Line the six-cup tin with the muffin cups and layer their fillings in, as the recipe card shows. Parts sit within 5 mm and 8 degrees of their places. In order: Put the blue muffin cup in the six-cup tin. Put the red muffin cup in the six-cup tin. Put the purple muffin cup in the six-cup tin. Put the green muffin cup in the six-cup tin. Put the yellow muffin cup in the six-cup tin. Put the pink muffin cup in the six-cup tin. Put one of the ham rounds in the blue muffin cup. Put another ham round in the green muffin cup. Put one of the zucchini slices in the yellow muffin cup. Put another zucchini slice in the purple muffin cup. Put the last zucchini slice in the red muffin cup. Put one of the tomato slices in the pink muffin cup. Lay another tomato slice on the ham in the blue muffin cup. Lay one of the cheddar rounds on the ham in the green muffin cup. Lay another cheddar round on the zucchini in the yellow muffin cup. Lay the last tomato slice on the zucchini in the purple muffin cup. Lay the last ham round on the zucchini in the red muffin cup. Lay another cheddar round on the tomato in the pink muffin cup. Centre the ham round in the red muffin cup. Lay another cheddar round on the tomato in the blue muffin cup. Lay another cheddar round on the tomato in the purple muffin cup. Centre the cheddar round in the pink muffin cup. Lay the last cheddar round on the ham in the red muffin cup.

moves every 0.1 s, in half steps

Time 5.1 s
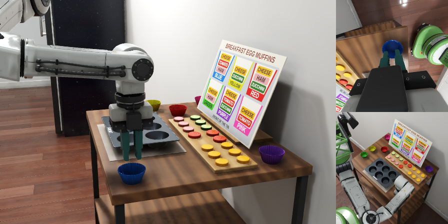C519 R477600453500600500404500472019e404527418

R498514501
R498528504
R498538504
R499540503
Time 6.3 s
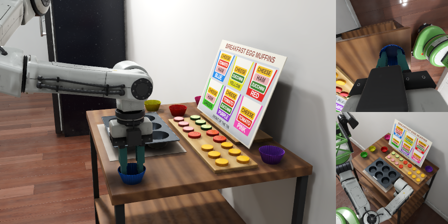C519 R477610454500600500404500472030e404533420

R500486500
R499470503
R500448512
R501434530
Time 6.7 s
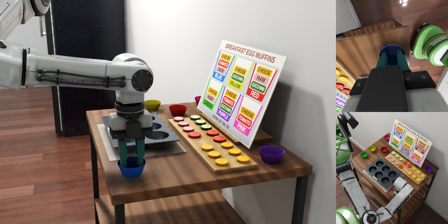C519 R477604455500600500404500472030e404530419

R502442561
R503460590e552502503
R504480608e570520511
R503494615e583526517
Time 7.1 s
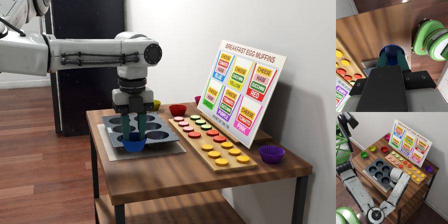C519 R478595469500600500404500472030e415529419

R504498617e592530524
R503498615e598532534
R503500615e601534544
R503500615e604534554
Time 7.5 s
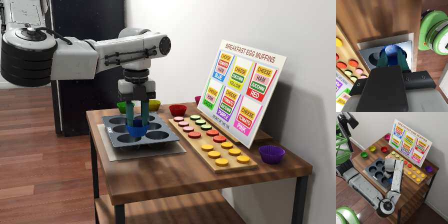C519 R478595496500600500404500472030e435535426

R503500615e606534564
R503500615e604532574
R504500617e600530583
R503500615e594528592
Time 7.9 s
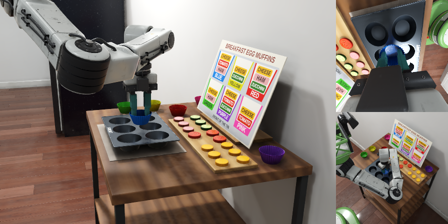C519 R479595521500600499404500472030e458542442

R503502611e591506591
R504504604e585488589
R504508588e564494576
R503514565
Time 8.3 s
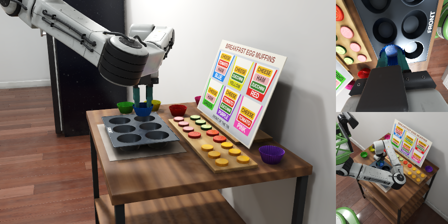C519 R480596543500600499404499472030e475542461

R502518540
R500516521
R499510507
hold
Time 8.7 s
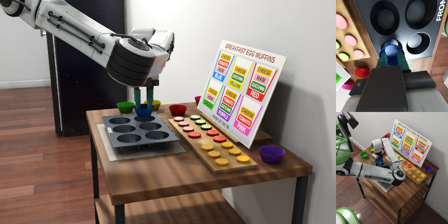C519 R480599548500600500404500473030e477544466

hold
hold
R502512499
R502528499
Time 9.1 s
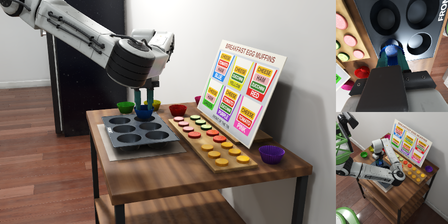C519 R480601548500600500404500472030e477544466

R502538499
R502538499
R500530500
R500518500
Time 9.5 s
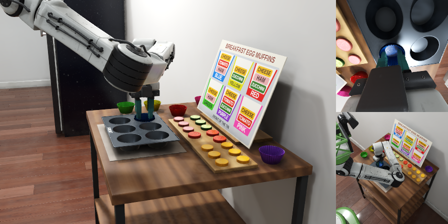C519 R480608548500600500404500472030e475547466

R500508500
hold
hold
R500500500500500500490
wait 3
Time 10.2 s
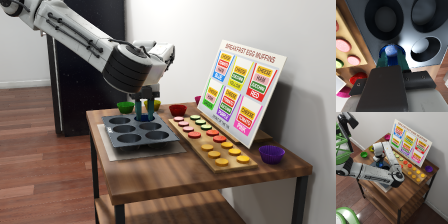C519 R481609548500600500404500472027e475548466

hold
hold
R500492500
R500480500
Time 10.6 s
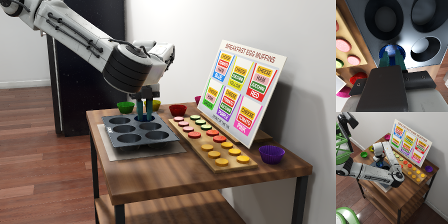C519 R481608548500600500404500472020e475548466

R504466507e508492507
R515456519
R534458540
R556470562
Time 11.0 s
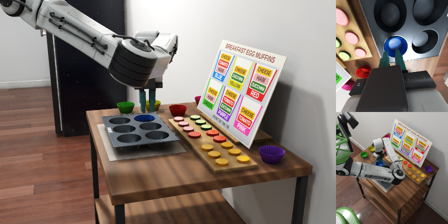C519 R484600553500600500404500472020e479544470

R570484578
R573494583
R572498581
R570500578e524492583
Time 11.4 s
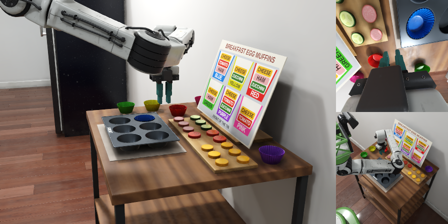C519 R497598567499600499404499472020e488540488

R561504567
R549508555
R538510538
R522512522
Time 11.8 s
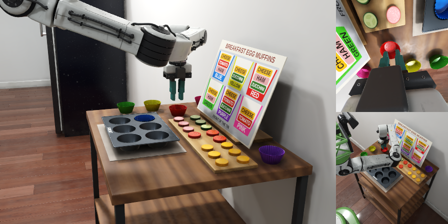C519 R510600581499600499404499472020e491539501

R510508510
hold
hold
hold
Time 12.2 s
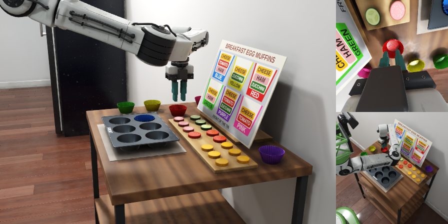C519 R511601583500600500404500472020e491539503

R496514498
R494526497
R495536496
R498538497
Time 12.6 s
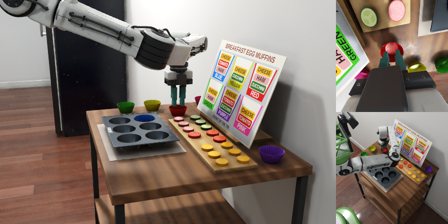C519 R510607582500600500404500472020e490541503

R500530500
R500518500500500500512
hold
R500502500
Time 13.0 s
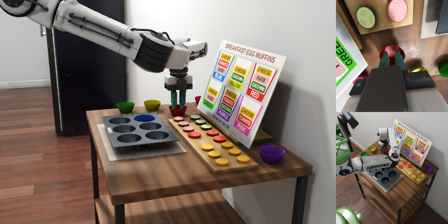C519 R511610582500600500404500472020e489543503

hold
hold
hold
hold
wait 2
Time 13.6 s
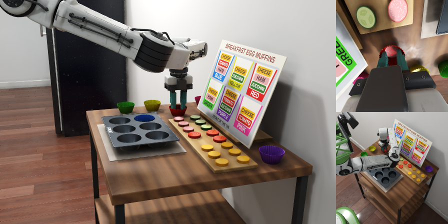C519 R511610582500600500404500472028e489543503

hold
R499496498
R499486498
R499472498
R498452492
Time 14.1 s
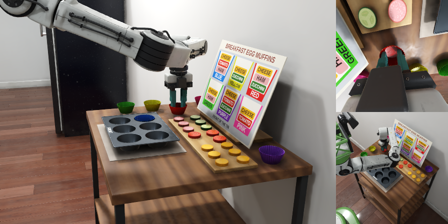C519 R511607582500600500404500472029e490542502

R494438481
R487442452e499484445
R479456422
R476476401500500500500
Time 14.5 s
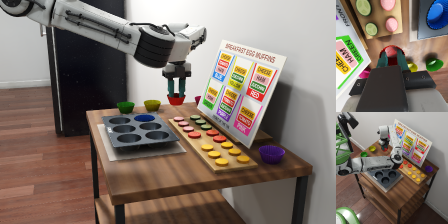C519 R508596572500600500404500472029e489538492

R473490396
R472498394
R472500394e454508402
R472500394e447508403
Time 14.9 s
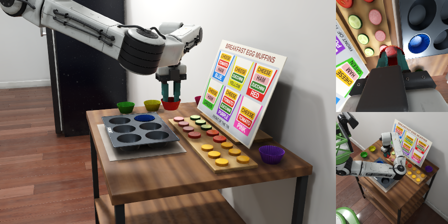C519 R502595550501600500404501472029e482539470

R472500394e441502405
R472500394e436496408
R473500396e431492411
R475502399e428492419
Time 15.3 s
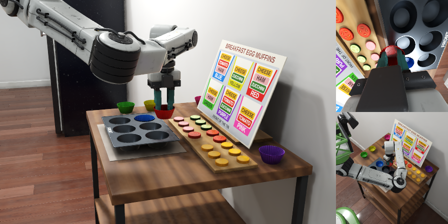C519 R497595528500600500404501472029e468539450

R475504408
R480510424
R484516444
R492518466
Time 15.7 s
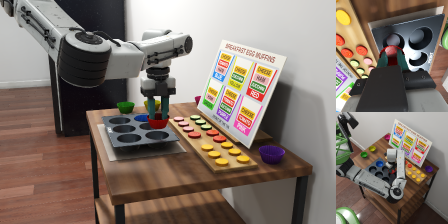C519 R492597511500600500404500472029e455537437

R495514482
R499508494
hold
hold
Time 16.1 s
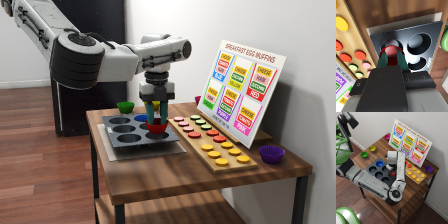C519 R492599509500600500404500472029e453538436

hold
hold
R500512500
R500528500
R498538501
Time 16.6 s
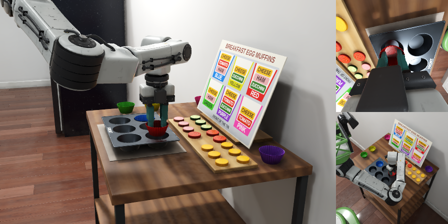C519 R492602509500600500404500472029e452539436

R498538501e492524507
R500528500
R500518500
R500508500
